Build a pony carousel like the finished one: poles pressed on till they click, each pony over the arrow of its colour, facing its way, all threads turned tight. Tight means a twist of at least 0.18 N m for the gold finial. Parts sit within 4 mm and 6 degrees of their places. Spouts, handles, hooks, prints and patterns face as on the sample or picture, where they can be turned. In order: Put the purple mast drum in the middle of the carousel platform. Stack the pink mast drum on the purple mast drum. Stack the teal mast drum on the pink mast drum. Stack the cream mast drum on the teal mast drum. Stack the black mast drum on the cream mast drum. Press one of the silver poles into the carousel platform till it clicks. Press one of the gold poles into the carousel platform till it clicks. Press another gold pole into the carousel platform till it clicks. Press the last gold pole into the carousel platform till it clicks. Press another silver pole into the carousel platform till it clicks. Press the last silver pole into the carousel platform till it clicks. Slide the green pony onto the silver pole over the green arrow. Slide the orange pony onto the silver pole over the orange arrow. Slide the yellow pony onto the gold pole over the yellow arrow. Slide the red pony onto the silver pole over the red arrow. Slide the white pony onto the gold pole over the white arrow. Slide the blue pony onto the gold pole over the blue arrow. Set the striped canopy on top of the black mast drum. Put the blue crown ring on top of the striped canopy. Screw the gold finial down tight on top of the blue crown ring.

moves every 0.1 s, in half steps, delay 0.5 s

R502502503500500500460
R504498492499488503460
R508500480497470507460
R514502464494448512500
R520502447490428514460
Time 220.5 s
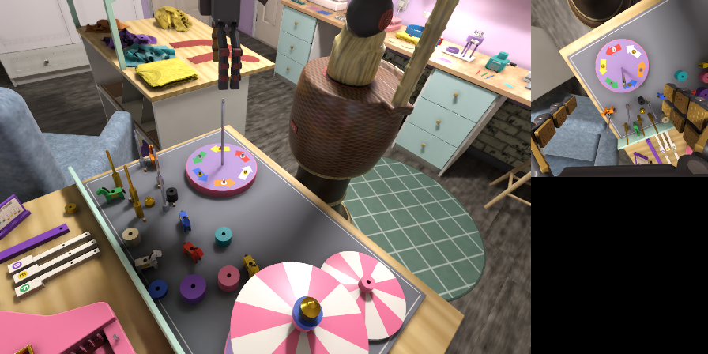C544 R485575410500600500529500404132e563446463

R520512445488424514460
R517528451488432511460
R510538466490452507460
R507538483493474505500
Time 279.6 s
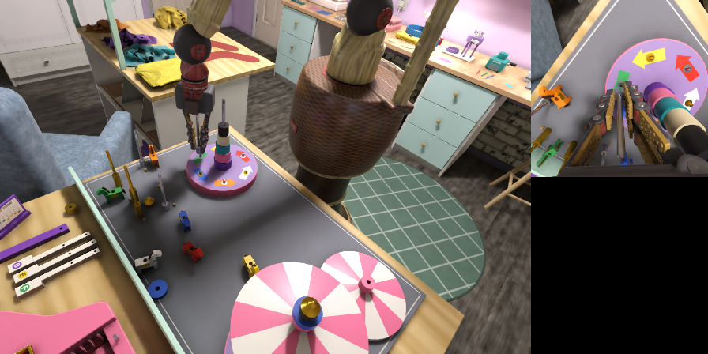C544 R468630413499600500600501495015e527475446

R501504502
R499508503
R501510502
R501510502
R502512503498500501500
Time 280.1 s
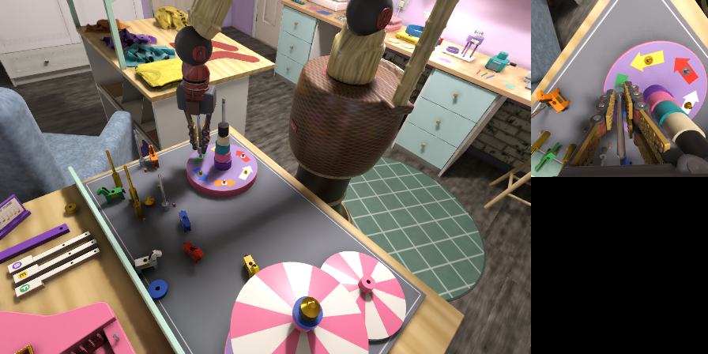C544 R469631414500600500600500495015e527475446

R502516503
R501520502
R501520502
hold
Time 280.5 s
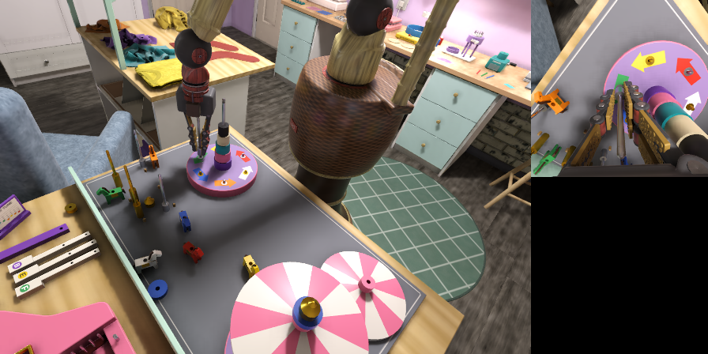C544 R468633414500600500600500495015e526476446

hold
R504518502
R505522504
R505526504
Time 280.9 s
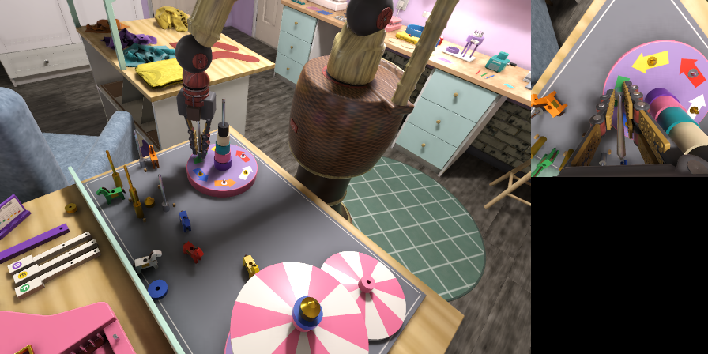C544 R468636414500600500600500495015e525478445

R506530505
R508536504
R508540504
R508544504
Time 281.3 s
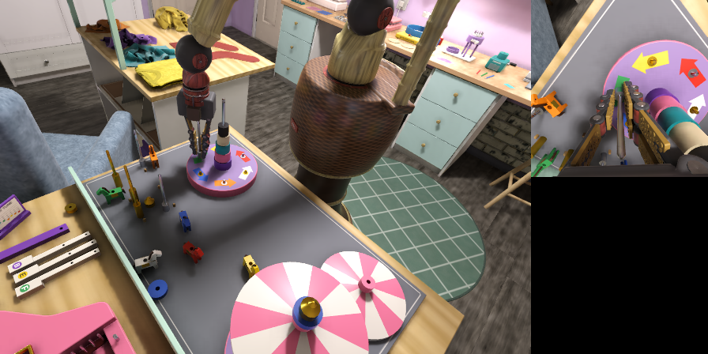C544 R468636414500600500600500495015e524478445

R508546504
R501502502500500500500
hold
hold
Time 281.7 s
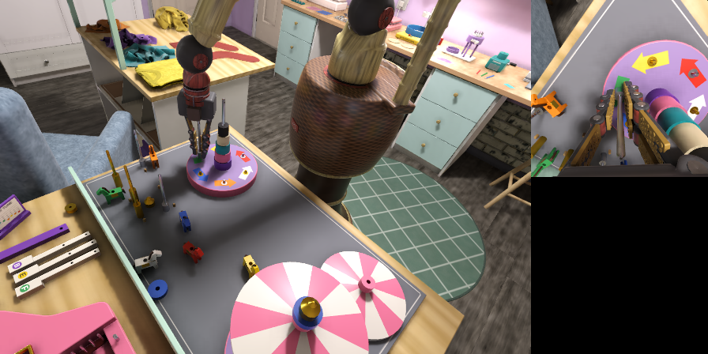C544 R468636414499600500600501495015e524479445

hold
hold
hold
R507502503500500500515
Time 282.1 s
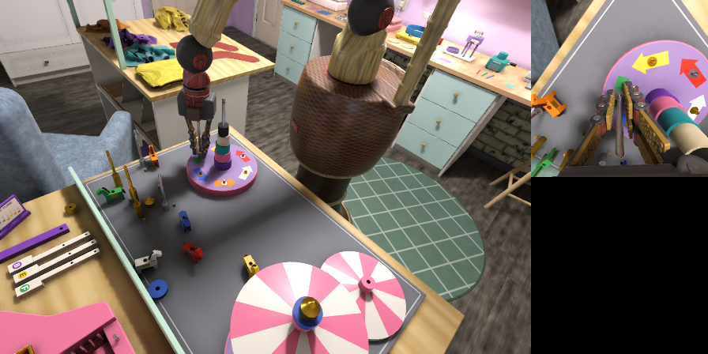C544 R468636414499600499600501495015e524479445

hold
hold
hold
hold
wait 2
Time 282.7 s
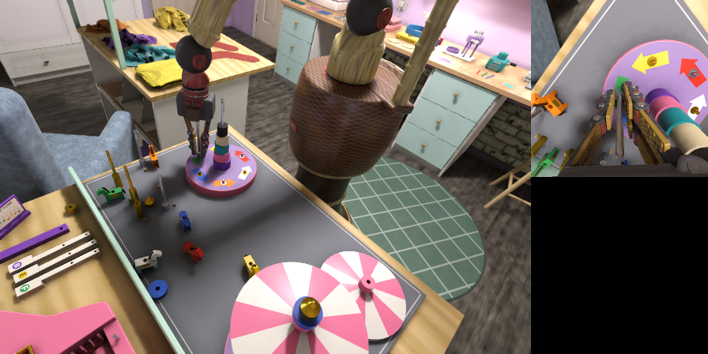C544 R468636414499600500600501495015e525478445

hold
R502498503
R502478503
R501452502
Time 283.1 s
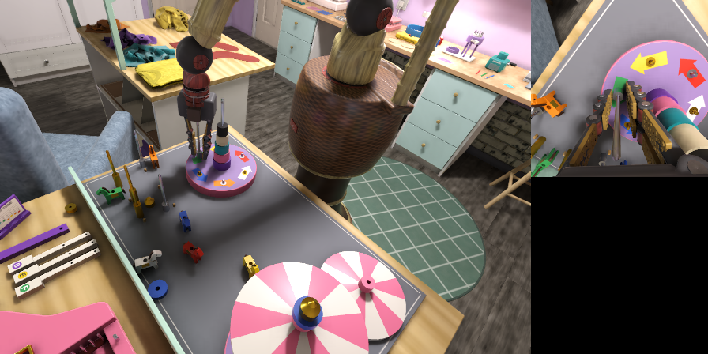C544 R468636414499600500600501495023e525478445

R501420502
R502396503
R500382500
R497380499501500497500
R485382493501496497500
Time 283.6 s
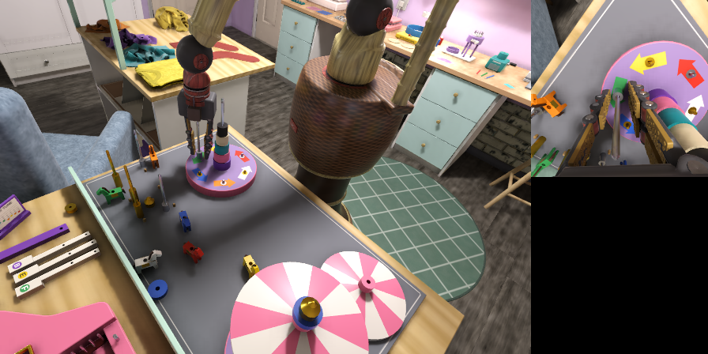C544 R469635414499600500600500495030e526477445

R471386483502492499500
R449404469502486499500
R429424457502478499500
R410454448500472500500
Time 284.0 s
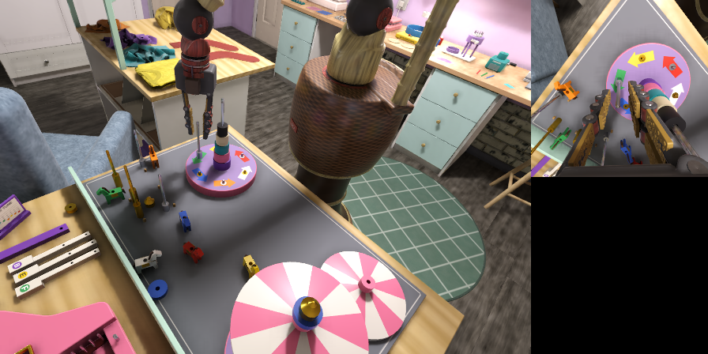C544 R469614414499600499600501495030e536465451

R401478442500470500500
R401496442500470500500
R402506444498470501500
R410520448498470501500
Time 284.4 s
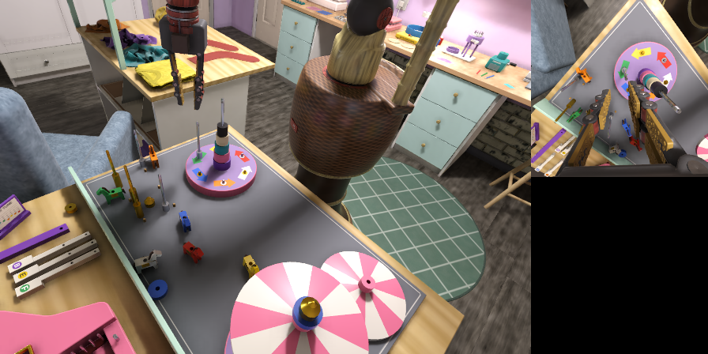C544 R464593411499600500600501499030e542458454

R419538454498474501500
R435560462498478501500
R452574473498484504500
R473576485498490504500
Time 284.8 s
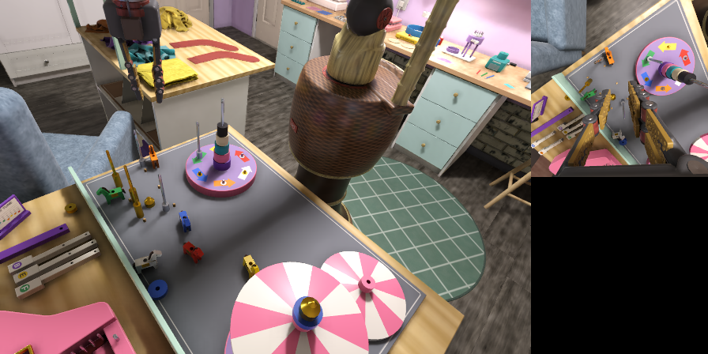C544 R444584399500600501598500519030e529466447

R488570494
R497556499498498501500
R501542502
R501526502
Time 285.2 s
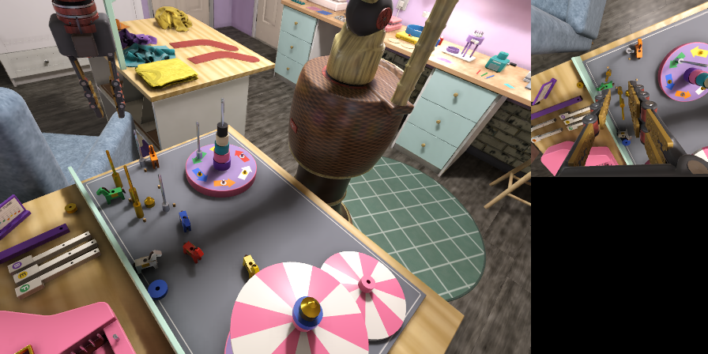C544 R424591387502600501591498541030e514482438

R501518502
R502508503
hold
hold
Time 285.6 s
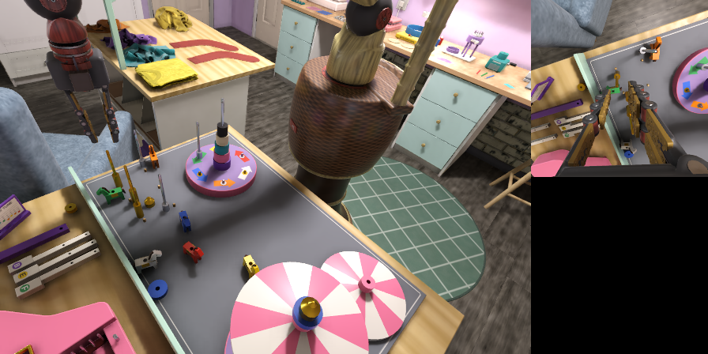C544 R419606384501600500589499545030e508492435

hold
R497524499
R496552498
R497578499
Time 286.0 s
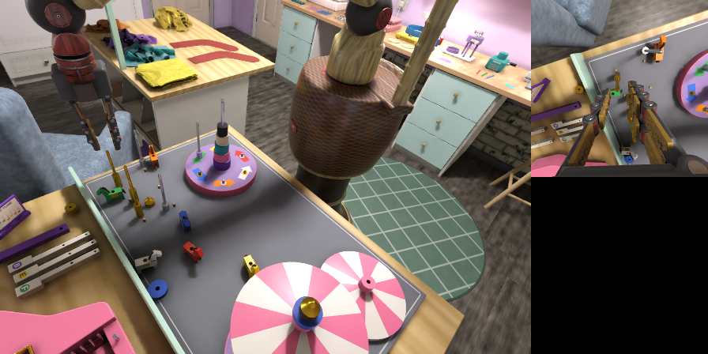C544 R419610384501600500589499545030e507494434

R498586501
R505588504
R505576504
R504554502
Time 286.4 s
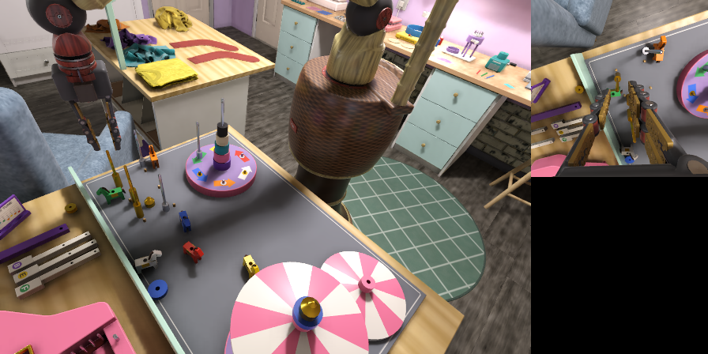C544 R419612384500600500589500545030e507495434

R502538503499500503470
R502524503
R504516502
R501506502
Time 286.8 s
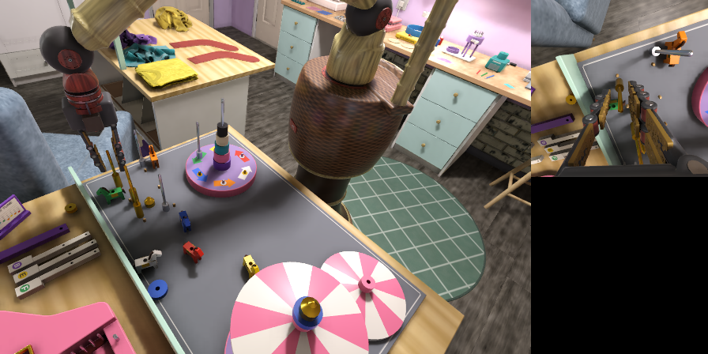C544 R418630383501600500589499545030e502506431

hold
hold
hold
hold
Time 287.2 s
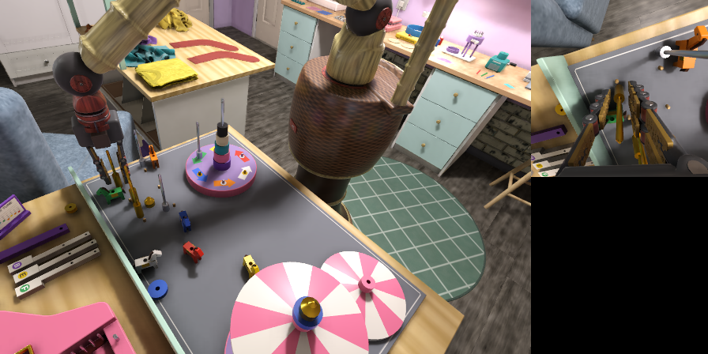C544 R418640384500600500589500545030e501512430

hold
R515478504
R533458509
R566450515
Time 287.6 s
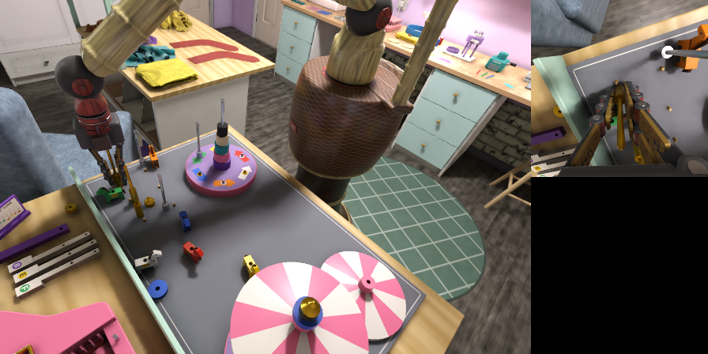C544 R418641384500600500589500545016e501512430

R596460523
R613472526
R618480525
R618486525
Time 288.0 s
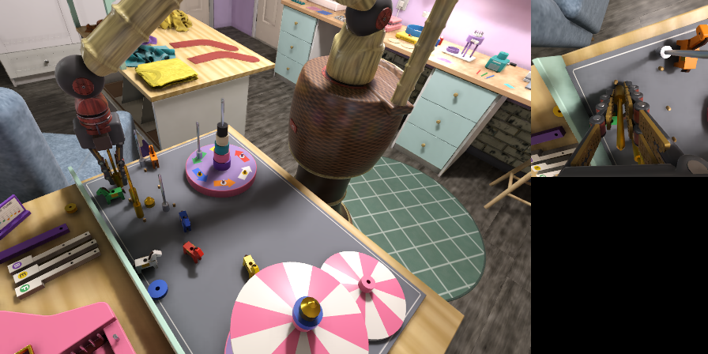C544 R419640384500600500589500545015e501510431

R613488526
R601492522
R584496519
R561500514
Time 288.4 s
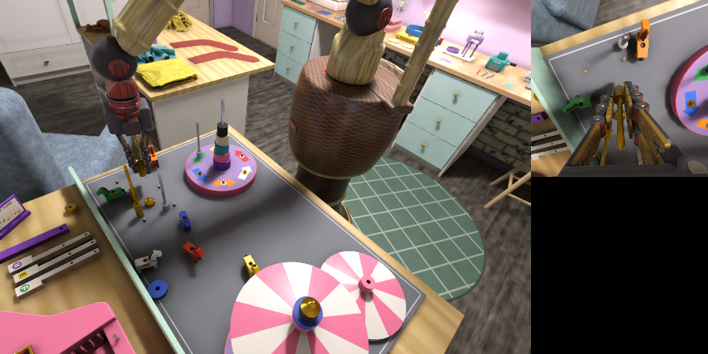C544 R437631388499600500589501545015e513492434

R541502510
R523504506
R513506505
R507504503
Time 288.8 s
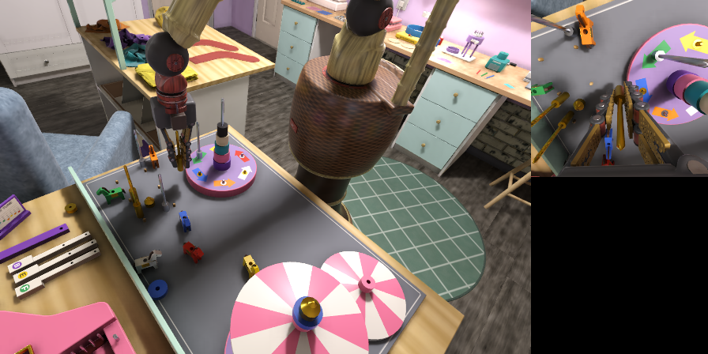C544 R461628393499600500589501545015e525480436

hold
hold
hold
R501500502
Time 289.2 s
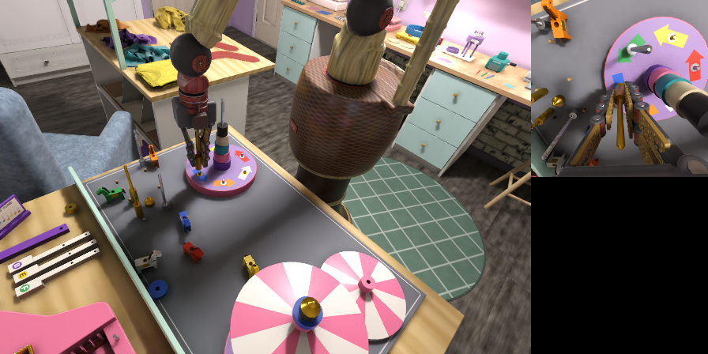C544 R470629395500600500589500545015e530477437

R500502500
R500504500
R501504502
R503506501
R504510502
R502514503
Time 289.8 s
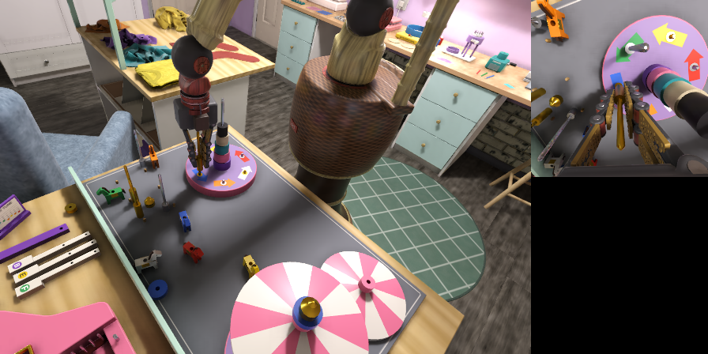C544 R471629395500600500589500545015e530477437

R502518503
R501520502
R501518502
R502512503
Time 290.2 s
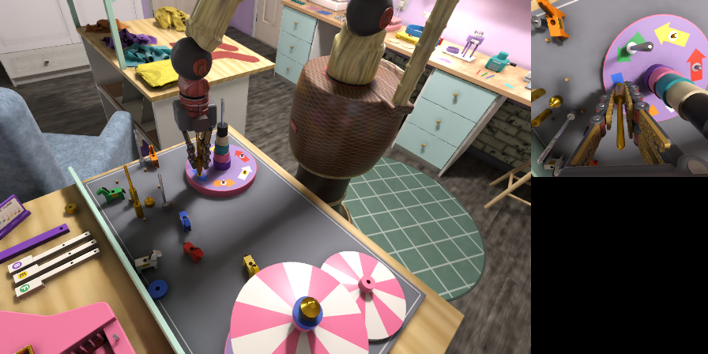C544 R471630395500600500589500545015e529478436

R504512502
hold
hold
R502514503
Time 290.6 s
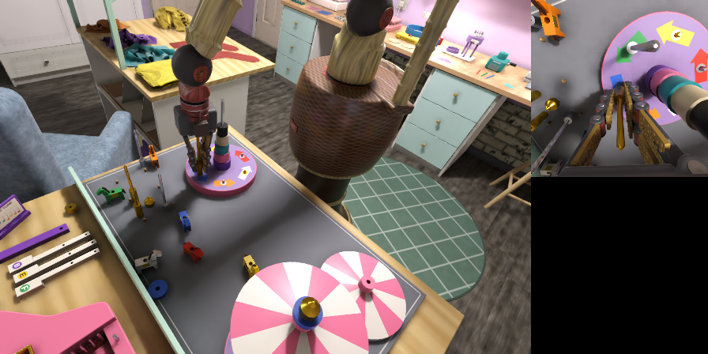C544 R471634395500600500589500545015e528480435

R503518505
R503524505
R503528505
R503532505
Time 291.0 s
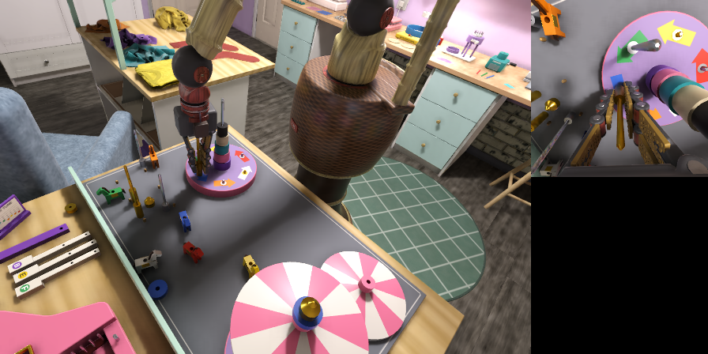C544 R471634395500600500589500545015e527481435

R505536507
R505542507
R505546507
R505550507
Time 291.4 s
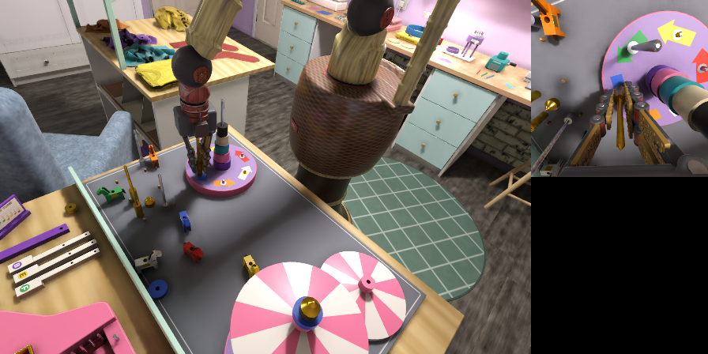C544 R471634395500600500589500545015e527481435

R501502502
hold
hold
hold
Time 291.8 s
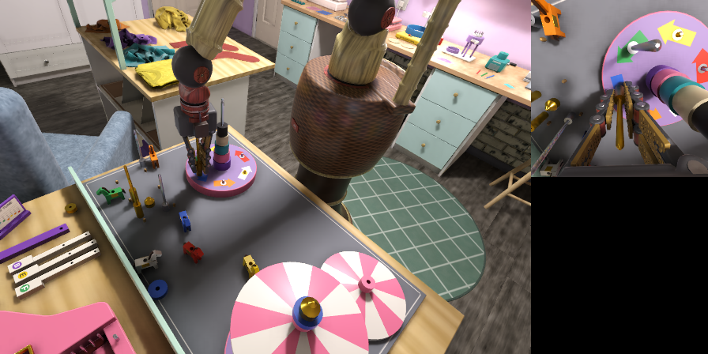C544 R471634395500600500589500545015e526482435

hold
hold
R505500504
hold
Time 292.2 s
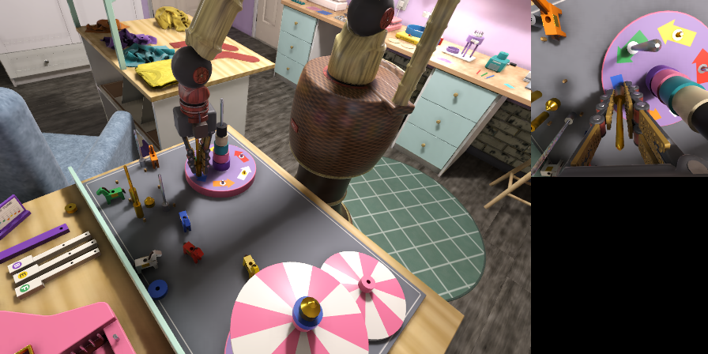C544 R470634394500600500589500545015e527481435

hold
hold
R505500504500500500515
hold
hold
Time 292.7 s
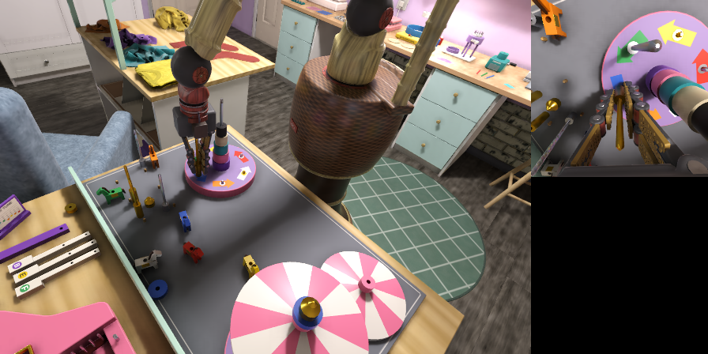C544 R470634394500600500589500545015e527480435

hold
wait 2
R501498502
R502480503
R503456505
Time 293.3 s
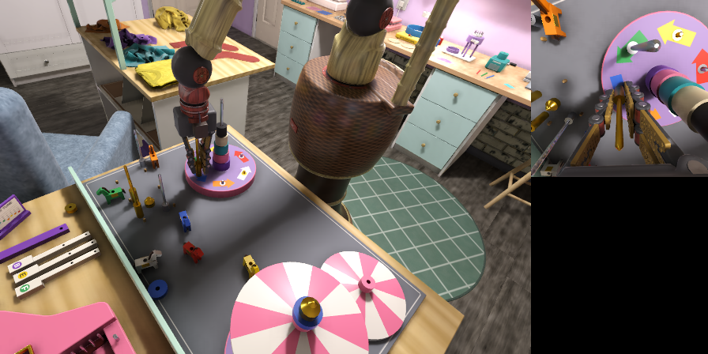C544 R471634395500600500589500545020e528480435

R502422503
R504396502
R500378500
R499376498
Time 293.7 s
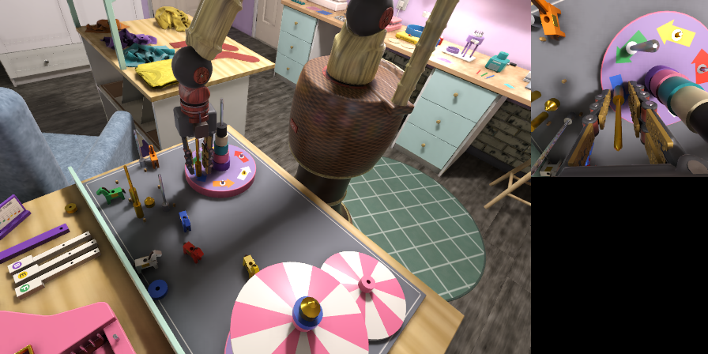C544 R471634395500600500589500545030e528480435

R489378488501506497500
R478384476501512497500
R458402454502520499500
R440424435500528500500
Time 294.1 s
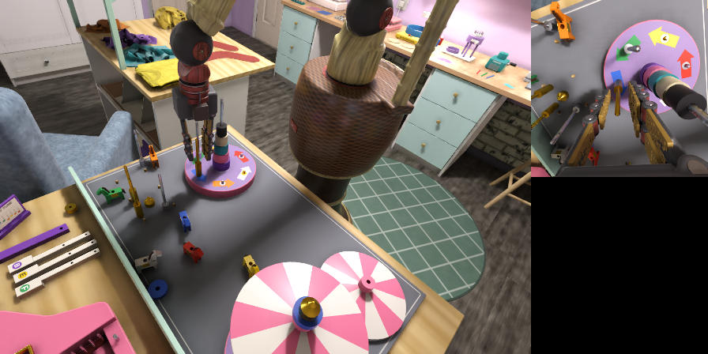C544 R471623395499600500589501545030e534471440

R428458421500534500500
R423486417500538500500
R425516420500538500500
R433538428498534501500
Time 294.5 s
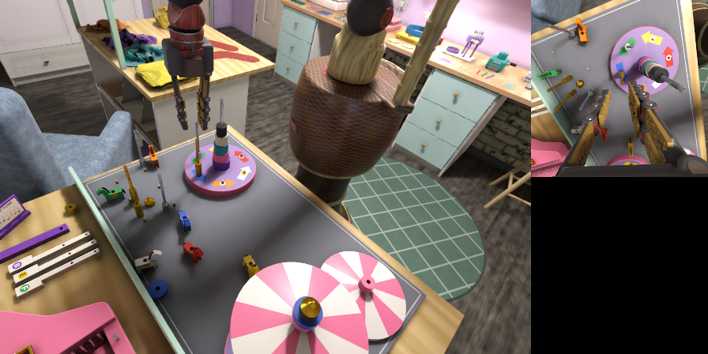C544 R469594393500600500591500541030e542461446

R448560443498528501500
R464576459498520501500
R478582476498512504500
R490578490498506504500
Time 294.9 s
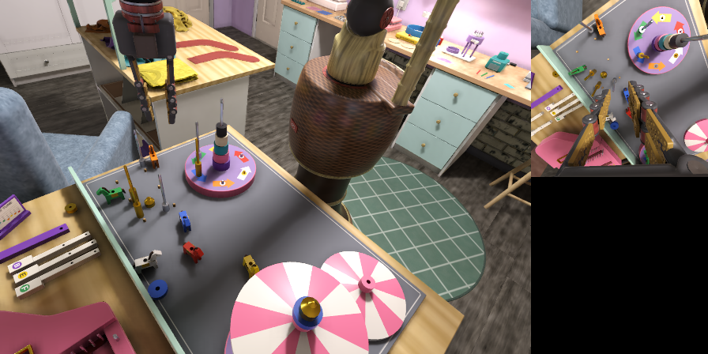C544 R454583376500600500598500519030e534467438

R499562498498504501500
R501546502
R501530502
R502520503
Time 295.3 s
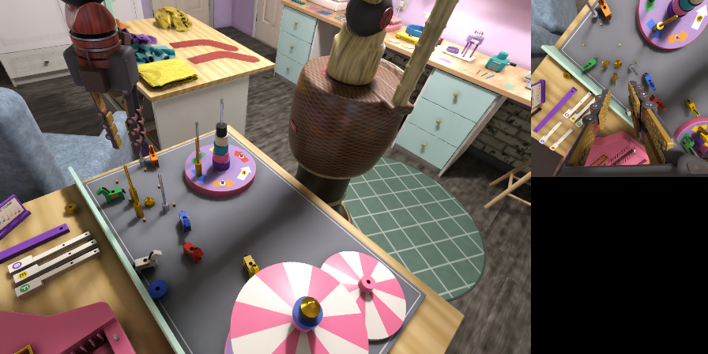C544 R442594363501600501600499498030e522482427

R502508503
hold
hold
R500524500
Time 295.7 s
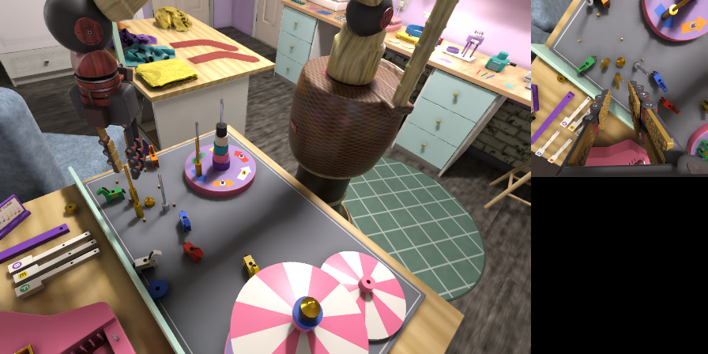C544 R440607361501600500600499494030e519490423

R497552499
R500580500
R501588502
R505588504
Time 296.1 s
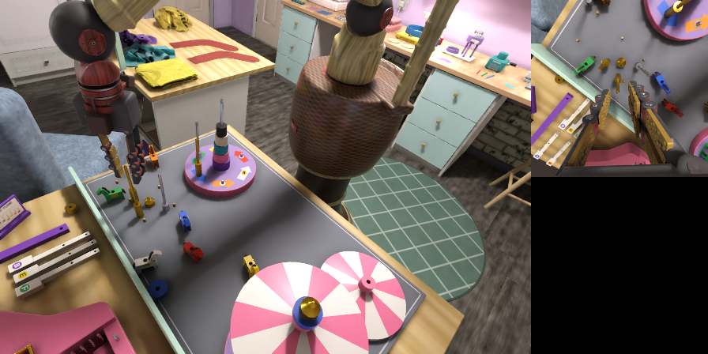C544 R440610361500600500600500494030e518491423

R502576503
R502556503
R502538503498500501470
R504522502
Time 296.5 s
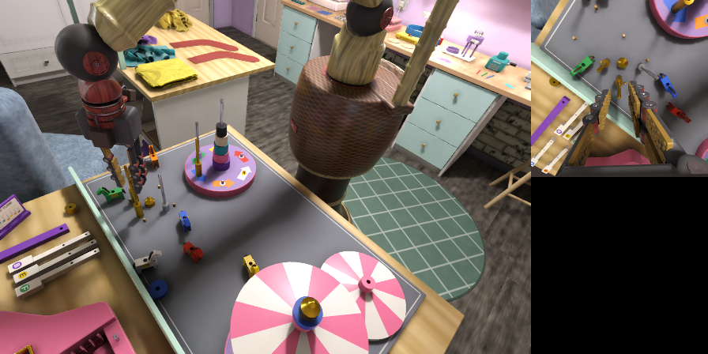C544 R439620360501600500600499494030e515497421

R504514502
R501506502
R501502502
hold
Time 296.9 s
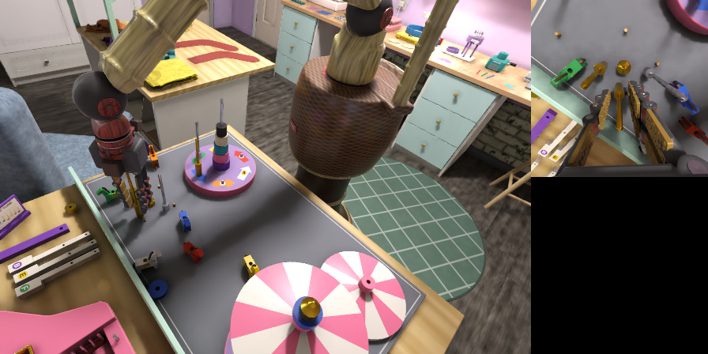C544 R439637360501600500600499494030e512507418

hold
hold
hold
R502474503
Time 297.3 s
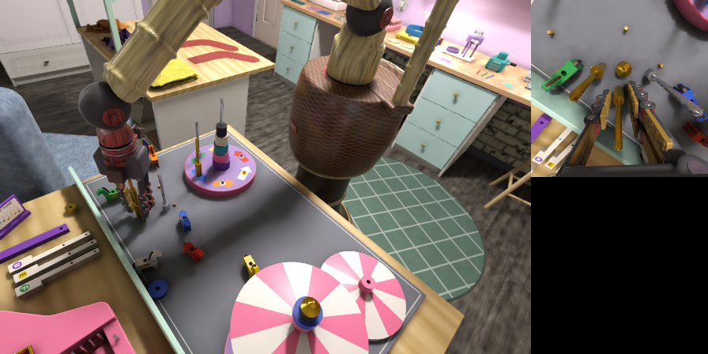C544 R439641360500600500600500494024e511509418

R502446503
R501410502
R505392504
R509380506
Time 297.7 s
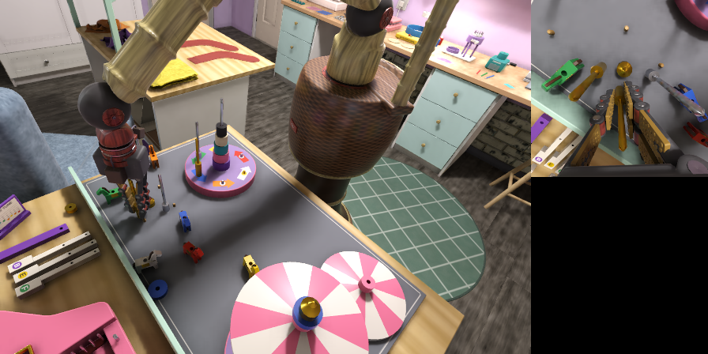C544 R439641360500600500600500494015e511509418

R522384514
R543396526
R566414542
R585440553
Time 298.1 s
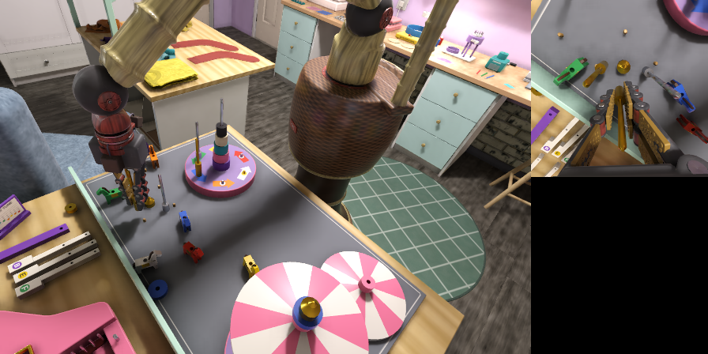C544 R439631361500600499600500494015e514502420

R598466561502500499500
R602486563
R605496563
R605500563
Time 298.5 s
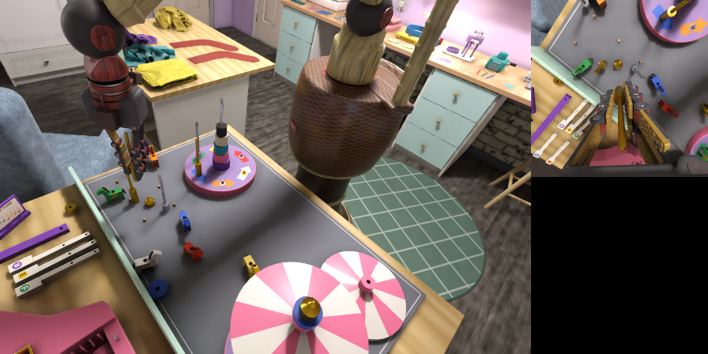C544 R444607364500600499600500495015e522485426

R603502565
R601508564
R598520561
R585540553
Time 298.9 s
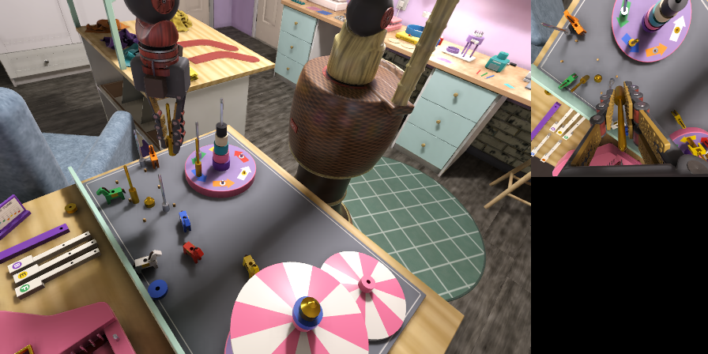C544 R461598374499600499600501494015e536468436

R571558543
R552574532
R535582522
R519580514
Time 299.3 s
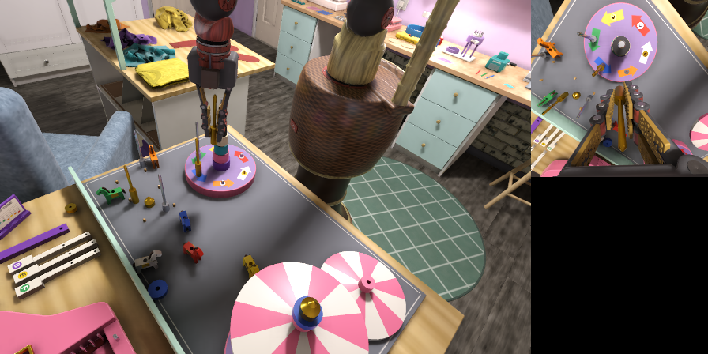C544 R483598388499600499600501494015e550459445

R510570508
R505552504
R505536504
R504522502
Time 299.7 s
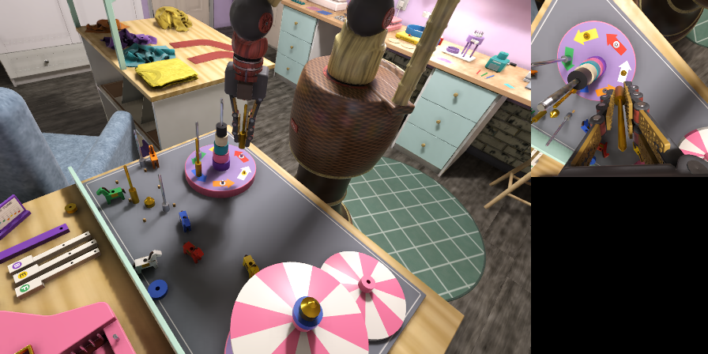C544 R501610399500600500600500494015e553459447

R504516502
hold
hold
hold
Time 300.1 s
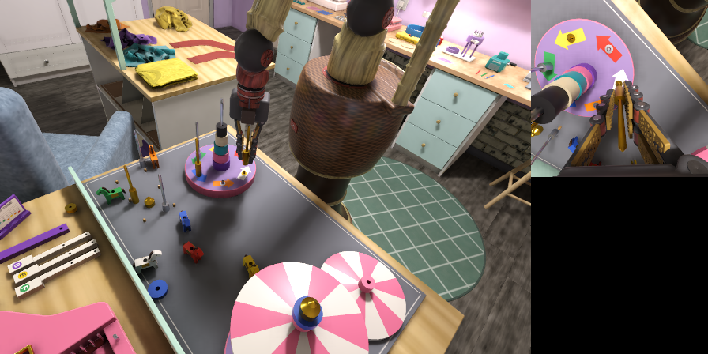C544 R503626400500600500600500495015e547466441

R502500503
hold
hold
R501500502
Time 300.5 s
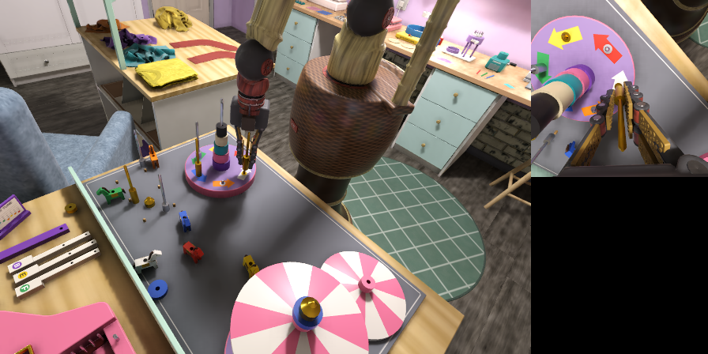C544 R503629400500600500600500495015e546469439

R499502503
R499504503
R501506502
R503508501
R503510501
R504514502
R502516503
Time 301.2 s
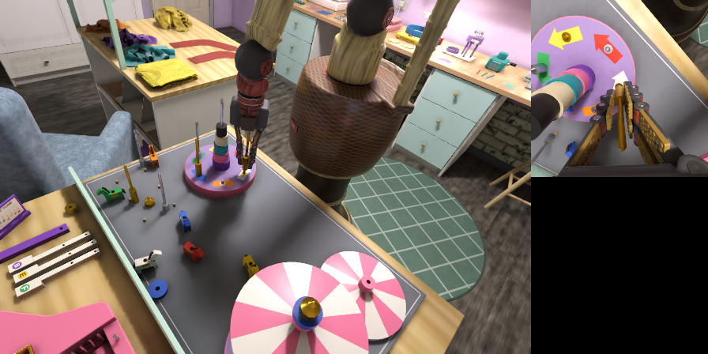C544 R503630400500600500600500495015e545469439

R502520503
R502520503
R504514502
hold
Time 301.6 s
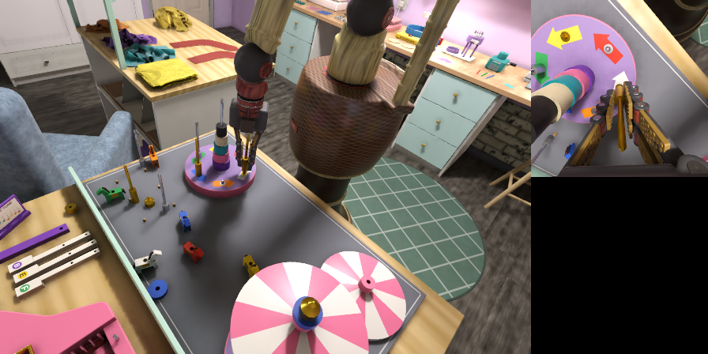C544 R503631400500600500600500495015e545470438

hold
R502516503
R503520505
R503526505
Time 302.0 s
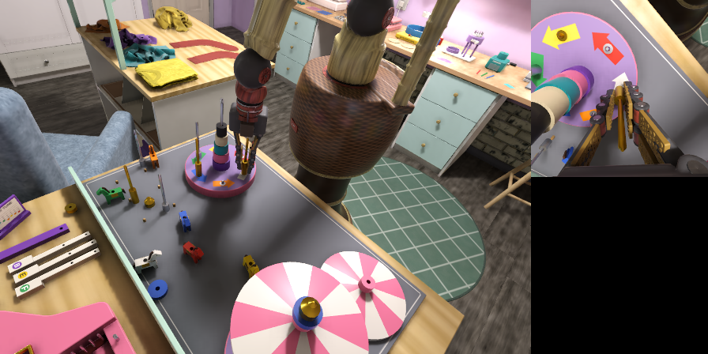C544 R502634400500600500600500495015e543472437

R505530507
R505534507
R503538508
R503542508
